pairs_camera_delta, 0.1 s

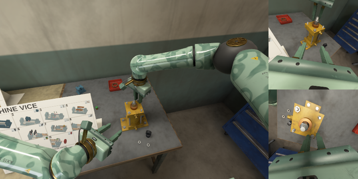R 21 52 606, -1 73 69, -72 -48 50, 21. L -86 167 474, 47 -16 87, 84 37 -39, 48. Base. Head -13 44. Camera 621, 0 -72 -69

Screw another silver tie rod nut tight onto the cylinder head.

R: position x=+0 y=+1 z=-2 rotation rx=+0.5 ry=-1.4 rz=-1.4 grip=+6 | L: position x=+0 y=+0 z=+0 | base forward=+0 left=+0 turn_left=+0.0
